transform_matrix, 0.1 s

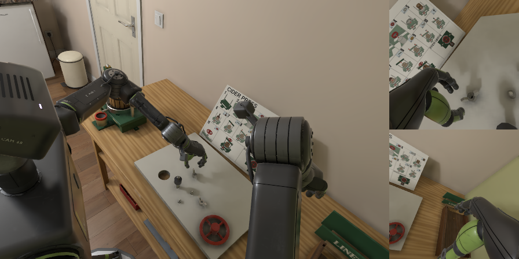R 487 -220 463, 0 0 -100, 100 0 0, 96, tips 15 -12 123, 21 106 124, 4 106 125, -13 107 122, -28 104 102. L 526 171 73, 0 1 -100, -99 13 0, 39, tips 15 -20 124, 24 -74 125, 6 -74 126, -10 -40 66, -21 -39 60. Base. Camera 172 -366 856, 39 63 -67, 90 -42 12
right matrix: 0.000 1.000 -0.002 0.487 1.000 0.000 0.001 -0.220 0.001 -0.002 -1.000 0.463; gripper: 0.096; thumb: 0.015 -0.012 0.123; index: 0.021 0.106 0.124; middle: 0.004 0.106 0.125; ring: -0.013 0.107 0.122; little: -0.028 0.104 0.102
left matrix: -0.134 -0.991 -0.004 0.526 -0.991 0.134 0.006 0.171 -0.005 0.005 -1.000 0.073; gripper: 0.039; thumb: 0.015 -0.020 0.124; index: 0.024 -0.074 0.125; middle: 0.006 -0.074 0.126; ring: -0.010 -0.040 0.066; little: -0.021 -0.039 0.060
base: 0.000 0.000 0.000

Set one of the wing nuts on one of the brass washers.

right matrix: 0.000 1.000 -0.002 0.487 1.000 0.000 -0.001 -0.220 -0.001 -0.002 -1.000 0.463
left matrix: -0.135 -0.991 -0.004 0.525 -0.991 0.135 0.006 0.162 -0.005 0.005 -1.000 0.070; middle: 0.007 -0.073 0.125
